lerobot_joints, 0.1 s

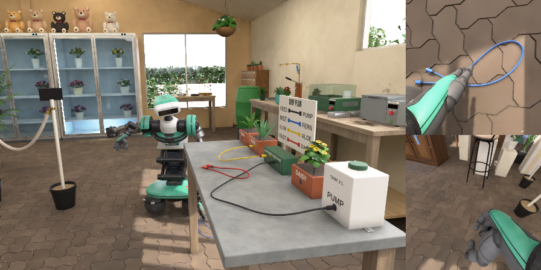R joints 82 76 -38 136 57 -112 140, 535 -317 753, 42 20 -88, 9 -98 -18, 13, tips 17 27 107, 17 67 108, 6 43 75, -10 40 66, -21 39 60. L joints 31 25 -59 47 -158 23 -18, 350 228 94, 40 -53 -74, 33 -67 66, 29, tips 55 -104 74, 27 -143 97, 4 -153 102, -17 -145 98, -40 -123 85. Torso joints 13. Base. Camera 2640 440 1324, -98 -5 -21, -5 100 -2
{"right_j1.pos": 81.5, "right_j2.pos": 75.7, "right_j3.pos": -38.0, "right_j4.pos": 136.0, "right_j5.pos": 57.1, "right_j6.pos": -111.8, "right_j7.pos": 139.9, "right_grip.pos": 14, "right_thumb_x.pos": 17.4, "right_thumb_y.pos": 26.9, "right_thumb_z.pos": 106.6, "right_index_x.pos": 17.2, "right_index_y.pos": 66.8, "right_index_z.pos": 107.9, "right_middle_x.pos": 6.5, "right_middle_y.pos": 43.3, "right_middle_z.pos": 74.5, "right_ring_x.pos": -9.8, "right_ring_y.pos": 39.8, "right_ring_z.pos": 66.0, "right_little_x.pos": -21.5, "right_little_y.pos": 38.9, "right_little_z.pos": 59.9, "left_j1.pos": 31.4, "left_j2.pos": 24.9, "left_j3.pos": -58.8, "left_j4.pos": 46.9, "left_j5.pos": -158.1, "left_j6.pos": 23.1, "left_j7.pos": -17.7, "left_grip.pos": 30, "left_thumb_x.pos": 55.4, "left_thumb_y.pos": -104.2, "left_thumb_z.pos": 74.0, "left_index_x.pos": 27.0, "left_index_y.pos": -143.4, "left_index_z.pos": 96.6, "left_middle_x.pos": 4.3, "left_middle_y.pos": -153.1, "left_middle_z.pos": 101.9, "left_ring_x.pos": -17.3, "left_ring_y.pos": -144.7, "left_ring_z.pos": 97.7, "left_little_x.pos": -40.2, "left_little_y.pos": -123.2, "left_little_z.pos": 85.2, "t1.pos": 12.8, "forward.pos": 0.0, "left.pos": 0.0, "turn_left.pos": 0.0}

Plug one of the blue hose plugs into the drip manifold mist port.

{"right_j1.pos": 81.4, "right_j2.pos": 75.8, "right_j3.pos": -38.0, "right_j4.pos": 136.1, "right_j5.pos": 57.0, "right_j6.pos": -111.7, "right_j7.pos": 140.0, "right_grip.pos": 14, "right_thumb_x.pos": 17.3, "right_thumb_y.pos": 26.7, "right_thumb_z.pos": 106.7, "right_index_x.pos": 16.8, "right_index_y.pos": 67.2, "right_index_z.pos": 108.2, "right_middle_x.pos": 5.8, "right_middle_y.pos": 44.0, "right_middle_z.pos": 74.7, "right_ring_x.pos": -9.9, "right_ring_y.pos": 39.9, "right_ring_z.pos": 66.6, "right_little_x.pos": -21.3, "right_little_y.pos": 38.8, "right_little_z.pos": 59.9, "left_j1.pos": 29.0, "left_j2.pos": 22.0, "left_j3.pos": -49.7, "left_j4.pos": 46.4, "left_j5.pos": -154.2, "left_j6.pos": 23.4, "left_j7.pos": -32.2, "left_grip.pos": 30, "left_thumb_x.pos": 55.2, "left_thumb_y.pos": -104.2, "left_thumb_z.pos": 74.0, "left_index_x.pos": 27.0, "left_index_y.pos": -143.4, "left_index_z.pos": 96.6, "left_middle_x.pos": 4.0, "left_middle_y.pos": -152.8, "left_middle_z.pos": 102.2, "left_ring_x.pos": -18.2, "left_ring_y.pos": -145.1, "left_ring_z.pos": 97.3, "left_little_x.pos": -40.2, "left_little_y.pos": -123.3, "left_little_z.pos": 85.2, "t1.pos": 13.0, "forward.pos": -0.2, "left.pos": 0.1, "turn_left.pos": 0.0}
